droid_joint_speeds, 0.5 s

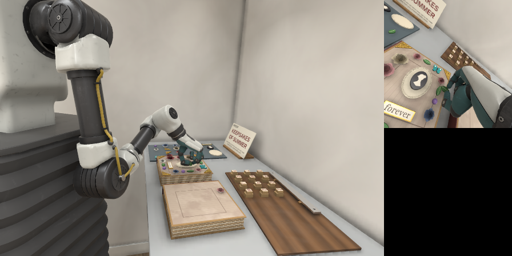R joints -8 9 117 -24 -92 61, 344 -356 73, 1 0 -100, 46 -89 0, 2, tips 18 34 107, 18 57 109, 6 45 65, -10 42 57, -22 41 52. Torso joints 462. Base. Camera -375 -548 398, 94 26 -23, 28 -96 5

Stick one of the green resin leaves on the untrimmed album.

[-0.98, 0.40, 0.57, 0.15, 0.21, 0.51, 1.00, 0.002, -0.002, 0.000, 0.000, 0.003, 0.001, 0.000, -0.003, 0.006, 0.000, 0.000, 0.004, 0.001, -0.002, 0.003, 0.000, 0.000, 0.000, 0.000]
